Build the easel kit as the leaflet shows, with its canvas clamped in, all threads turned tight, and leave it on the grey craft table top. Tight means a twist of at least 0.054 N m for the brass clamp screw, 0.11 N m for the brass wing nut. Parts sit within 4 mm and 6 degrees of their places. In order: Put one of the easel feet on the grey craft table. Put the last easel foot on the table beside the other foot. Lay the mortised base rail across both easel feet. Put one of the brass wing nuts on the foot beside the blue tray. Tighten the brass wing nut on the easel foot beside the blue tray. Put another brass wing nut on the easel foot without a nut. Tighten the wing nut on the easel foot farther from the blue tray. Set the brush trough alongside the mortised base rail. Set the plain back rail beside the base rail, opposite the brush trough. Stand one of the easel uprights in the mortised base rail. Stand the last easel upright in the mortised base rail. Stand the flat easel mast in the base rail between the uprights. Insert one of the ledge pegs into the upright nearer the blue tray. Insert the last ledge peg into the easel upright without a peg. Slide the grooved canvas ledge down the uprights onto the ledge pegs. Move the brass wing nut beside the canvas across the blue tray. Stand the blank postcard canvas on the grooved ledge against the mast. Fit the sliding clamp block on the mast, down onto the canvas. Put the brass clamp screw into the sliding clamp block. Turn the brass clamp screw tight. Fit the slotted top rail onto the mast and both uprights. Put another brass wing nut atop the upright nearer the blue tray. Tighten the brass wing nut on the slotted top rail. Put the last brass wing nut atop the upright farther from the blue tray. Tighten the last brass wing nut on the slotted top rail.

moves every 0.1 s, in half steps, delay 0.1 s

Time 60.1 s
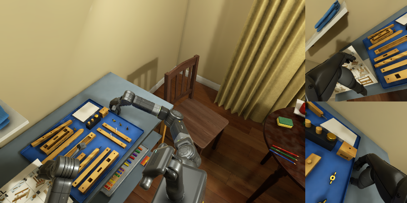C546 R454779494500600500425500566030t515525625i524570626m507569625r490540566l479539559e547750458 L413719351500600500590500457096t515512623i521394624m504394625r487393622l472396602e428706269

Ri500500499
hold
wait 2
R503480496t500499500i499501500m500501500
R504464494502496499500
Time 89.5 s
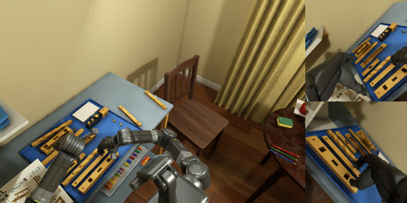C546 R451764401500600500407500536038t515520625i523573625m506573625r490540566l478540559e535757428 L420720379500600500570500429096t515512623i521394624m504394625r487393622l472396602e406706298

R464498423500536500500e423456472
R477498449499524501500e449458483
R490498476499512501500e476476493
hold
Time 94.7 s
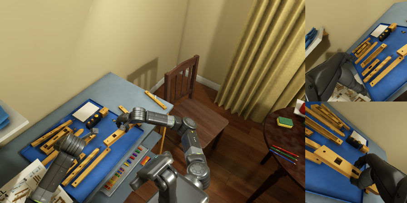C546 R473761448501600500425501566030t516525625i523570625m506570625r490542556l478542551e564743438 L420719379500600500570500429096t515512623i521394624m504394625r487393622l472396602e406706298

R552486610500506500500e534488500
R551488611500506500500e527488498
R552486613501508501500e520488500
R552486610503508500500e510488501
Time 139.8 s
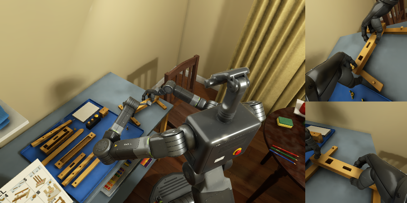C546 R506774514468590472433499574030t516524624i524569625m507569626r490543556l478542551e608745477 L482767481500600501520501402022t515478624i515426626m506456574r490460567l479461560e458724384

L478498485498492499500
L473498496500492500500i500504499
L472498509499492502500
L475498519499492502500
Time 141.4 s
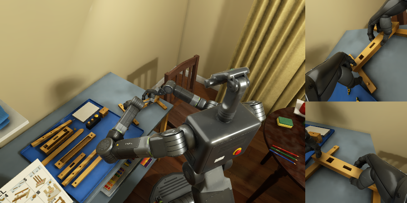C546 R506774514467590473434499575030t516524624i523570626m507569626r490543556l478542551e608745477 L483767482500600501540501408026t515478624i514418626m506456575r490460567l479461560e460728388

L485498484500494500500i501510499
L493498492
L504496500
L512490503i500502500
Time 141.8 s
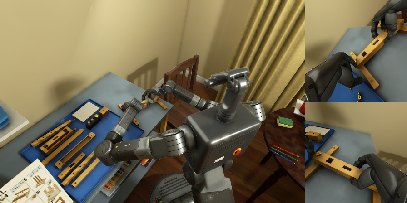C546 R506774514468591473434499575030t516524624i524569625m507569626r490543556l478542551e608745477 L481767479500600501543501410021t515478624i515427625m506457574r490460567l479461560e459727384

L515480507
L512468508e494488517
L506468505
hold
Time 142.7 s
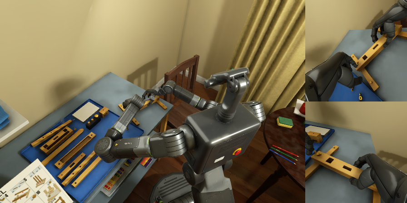C546 R506774514468591473434499575030t516524624i524569625m507569626r490543556l478542551e608746477 L483761481500600501543501410020t515478624i515428625m506457574r490460567l479461560e459726388

L469504547499570502500t500498500i500502500r500500499
L472504546502568501500t500493499i501507499m500500498r500500498l500500498
L480500533503548499500t499497500i500504500m499500500r500500499l501500500
L492498516503522499500t500496500i500504500m500500501
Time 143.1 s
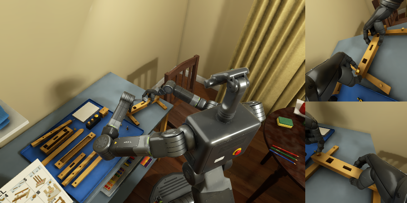C546 R506774514468591473434499575030t516524624i524569625m507568626r490543556l478542551e608746477 L477763489500600500503500400013t515473624i515434625m506456574r490460566l479461559e457722389

Lt500501500i499500500m500500501r500500501l500500501
Lt501494499i501505499m500500499r500500499l500500499
L501500498500500500500t500499500i500501500m500500499r500500501l499500500
L501506498t500496499i500504499m500500499r500500499l500500499
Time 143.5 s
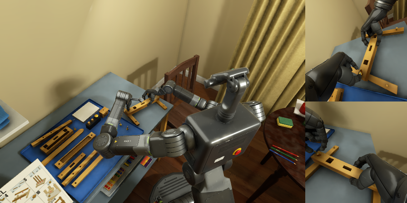C546 R506774514468591473434499575030t516524624i524569625m507568626r490543556l478542551e608746477 L476763491500600501493501400008t515470624i515437625m506457574r490460566l479461560e457722390

L500516500t499501501i499499501m500500501r500500501l500500501
L502524501500504500500t500498500i500502500m500500501r500500499l501500500
L504518500500530500500t501494498i501506498m500500497r500500497l501499498
L504508500499556502500t500501500i500499500m500499500r500500501l501500500
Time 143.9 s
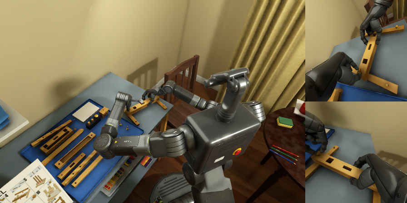C546 R506774514468591473434499575030t516524624i524569625m507568626r490543556l478542551e608746477 L476766491500600501492501400004t515467624i515439625m506457574r490460566l479461559e457723390

L500498500501572503500m500500501l500500501
L503498499500576500500t498504501r500500502
L503498499500576500500i500498501
L503498499500576500500
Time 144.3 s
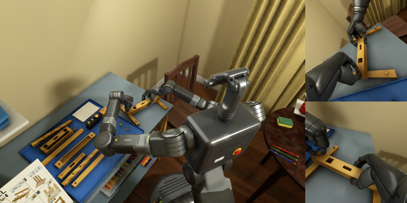C546 R506774514468591473434499575030t516524624i524569625m507568626r490543556l478542551e608746477 L476767491500600500450500413005t517467624i515438625m506456574r490460566l479461559e458721394

L503498499502578501500t496502500
L503498499502578501500t495501500i500501499
L503498499502576501500t494501500i500503499
L500498500501576503500
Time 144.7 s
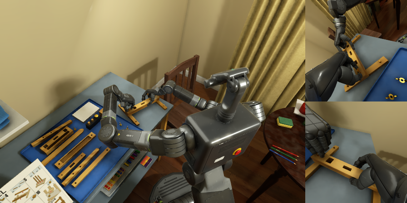C546 R506774514468591473434499575030t516524624i524569625m507568626r490543556l478542551e608746477 L477767490501600501413501451008t518469624i515435626m506457574r490460566l479461560e461721405

L499498502501576503500t493499500i501504499
L501498503499576502500t492499500
L501498503499576502500t491500500i500501500
Rt494527491i498484496 L503498504501578503500
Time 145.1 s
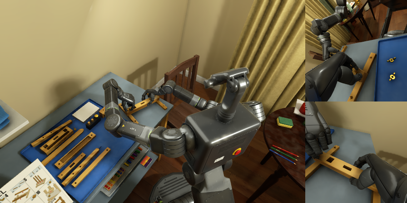C546 R506774514468591473434499575030t516524624i524570625m507568626r490543556l478542551e608746477 L476767490501600500400501500006t519468625i516439625m506457574r490460566l479461560e468717420

L505498504501578503500t490500499
L506498505501572503500t489500499
L506498507502548501500t487500499
L508498506502522501500t486500499
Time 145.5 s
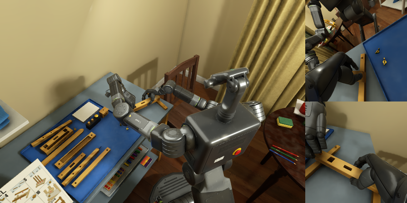C546 R506774515468591473434499575030t516524624i524570625m507569626r490543556l478542551e608746477 L476767489501600500413501549005t520468625i515439626m506457574r490460566l479461560e477712433

L508498506502504501500t485500498i500499500
L508498506501494503500
L510498507502468501500t484500498e481504480
L510498507502440501500t484500498e460516453
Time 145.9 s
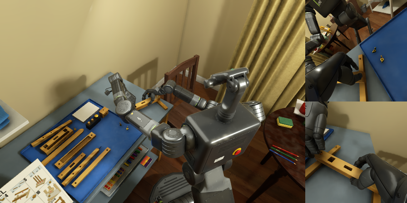C546 R506774515468591473434499575031t515524624i524570625m507569626r490543556l478542551e609746477 L475767489501600500417501556005t519468624i516439625m506457574r490460566l479461560e479711435

L508498506502422501500t484499498e447526433
L506496505502422501500t486499498
L506494505502448501500
L505494504502478501500t491499499
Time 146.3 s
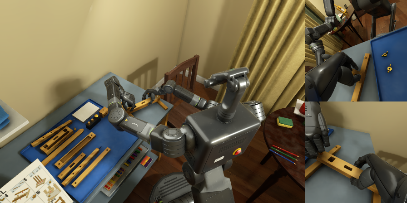C546 R506774515468591473434499575031t515524624i524570626m507569626r490543556l478542551e609746477 L476767490500600500401500512006t511468624i516439625m506457574r490460566l479461560e469715423

Lt493499499
Lt494498499
Lt495498499
L502484505502488501500t497504500i500495500
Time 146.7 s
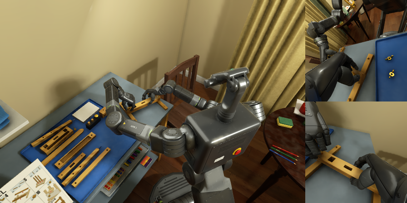C546 R506774515468591473434499575031t515524624i524570626m507569626r490543556l478542551e609746477 L476767490500600500400500502006t509468624i516439625m506457574r490460566l479461560e468716420

L502464505502468501500t498505500
L503456504502462501500t498505500i499496500
Lt498504500
L501492498t504501500
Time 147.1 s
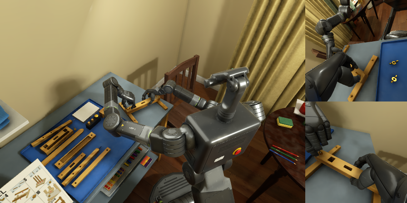C546 R506774514468591473434499575031t515524624i524570626m507569626r490543556l478542551e608746477 L477762491500600501401501486012t509472624i516434625m506457574r490460566l479461560e465716416

L500498500500498500500t506500500
hold
Lt503499500
R503510495 L501498498500496500500t501497500i500503500
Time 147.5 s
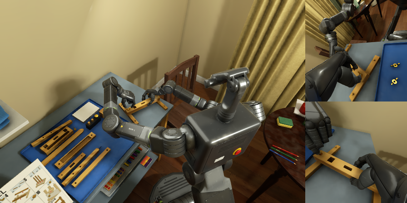C546 R506774514468591472434499575031t515524624i524570626m507569626r490543556l478542551e608746477 L477761491501600500401501483013t514473624i515434625m506457574r490460566l479461560e464716415

L498500504500478500500t501495500i501505500
L497504507500456500500
L496504509500444500500t501496499i501504499m500500499r500500499
L497504507500442500500t500499500i500501500m500499500r499500500
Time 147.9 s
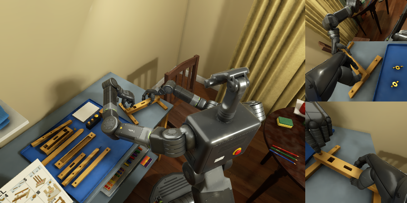C546 R506774514468591472434499575031t515524624i524570626m507569626r490543556l478542551e608746477 L476762491500600500405501469007t515469624i516438625m506457574r490460566l479461560e463717412

L498502508500446500500t500498499i500503499m500500499
L498502508502456501500t500495499i500506498m500500498r500499498l500500498
L500504504502474501500t500500501i500499500m500500501r501500500l500501500e491500481
L502510501500490500500t500500501i500500501m500500501l501500500
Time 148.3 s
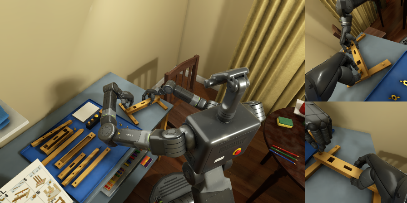C546 R506774514468591473434499575031t515524624i524570626m507569626r490543556l478542551e608746477 L475763493500600500423500436002t515466623i516442624m506456573r490460566l479461559e460720404

L500516500t500503501i499496502r500500501l500500501
L503522499500504500500
L504522497500530500500
L504520497499558502500
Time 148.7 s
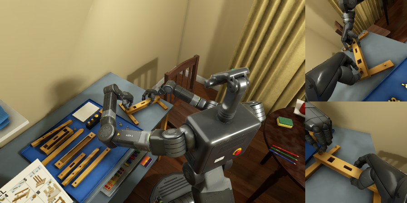C546 R506774514468591473434499575031t515524624i524570626m507569626r490543556l478542551e608746477 L475764494500600501426501433004t516466624i515440626m506456574r490460566l479461559e460720403

L503520499497576501500t499503501
L503520499498580499500
L503520499498580499500t496504501
L503520499500580500500t494505501
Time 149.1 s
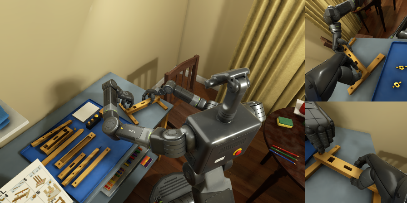C546 R506774514468591473434499575031t515524624i524570626m507569626r490543556l478542551e608746477 L475765493500600501404500472003t519465623i515439626m506456574r490460566l478461560e465718415

L503520499500582500500t492506502i500500499
L502520496498582499500t490506502
L502520496497582501500t489507502i500500499
L503520495497574501500t487509502
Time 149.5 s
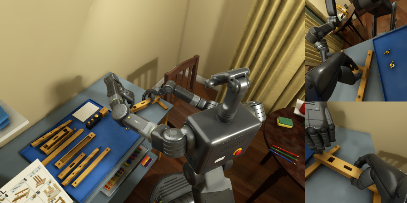C546 R506774514468591473434499575031t515524624i524570626m507569626r490543556l478542551e608746477 L475765494500600501403500525002t521463623i515437626m506456574r490460566l478461560e475711432

L501520494498550499500t490508502
Rt496527492i498483495 Lt494501500i501506498m500500499r500500499l501500499
L497518492498504499500t498495499i501509498m500500497r500500497l501500497
L495510491499494502500t502492498
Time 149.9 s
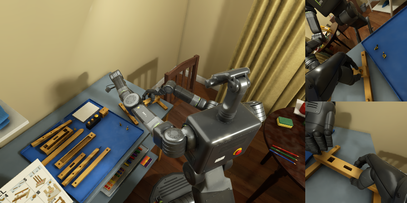C546 R506774514467590472434499575031t515524624i524570626m507569626r490543556l478542551e608746477 L476766494501600501418500557005t513468624i516439624m506456574r490460566l479461559e487706443

L495504491499468502500m500500497r500500497l501500497
L495502491500440500500t500506502i499496502m500500502r500500502l500500502e428532431
L494500493501420498500i499494502r500500502l500500502e421536414
L497500492501422498500t501508502i499494502e430536414
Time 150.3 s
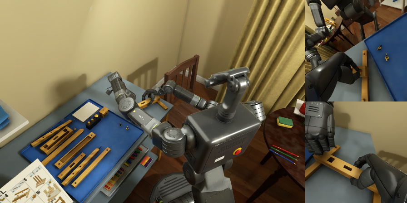C546 R506774514468590472434499575031t515524624i524570625m507568626r490543556l478542551e608746477 L476767494499600500411499545000t515460623i516443624m507456571r490460563l479461556e479710436

L501498494501448498500t502507501m500500501r500500502l500500501
Li500500499l500500501
Rt497528491 L501498498498494499500t504507501i500501499
Lt505506501
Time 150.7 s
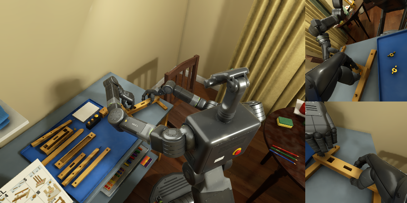C546 R505774513468591472433499575031t515524625i524569625m507568626r490543556l478542551e608746477 L475767493500600501400500503004t512466624i515437626m507456574r490460566l479461559e470715424

L499498497500500500500t506506501
Lt506511500i500494500
L504498500t505513499i500490500
L507490503t501508499
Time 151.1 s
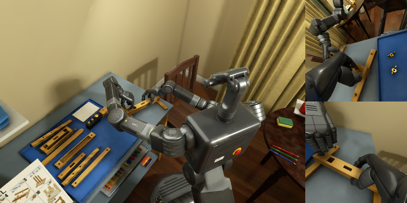C546 R505774513468590472433499574031t515524624i524569625m507568626r490543556l478542551e608746477 L475767493500600501400500502012t517474625i515437625m507456574r490460566l479461559e470715424

L508482506500498500500t498500500
L506474505500490500500t497496500
L505474503500476500500
L502478501500458500500
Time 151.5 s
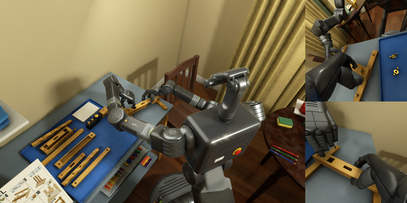C546 R506774513468590472433499574031t515524624i524569625m507568626r490543556l478542551e608746477 L476764494500600501400500500022t516480624i515428625m507456574r490460566l479461559e470714424

L500486500500440500500
L498492499500428500500
L496492498501424498500
L496494500501424498500
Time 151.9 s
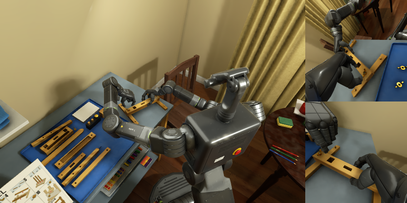C546 R505774513468590472433499574031t515524624i524569625m507568626r490543556l478542551e608746477 L476762494500600500407500463021t515478624i515428625m507456574r490460566l479461559e464717413

L497496501501426498500e474504437
L500496500500438500500
L500498500500456500500
L502500501500476500500
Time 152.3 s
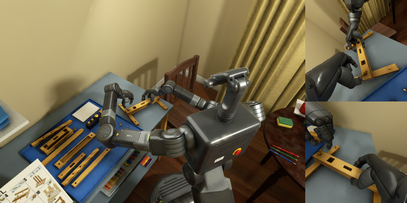C546 R506774513468590472433499574031t515524624i524569625m507568626r490543556l478542551e608746477 L474761494500600501436500423021t515478624i515428625m507456574r490460566l479461559e459718401

L502500501500490500500
L503498499
hold
L503498499500500500500
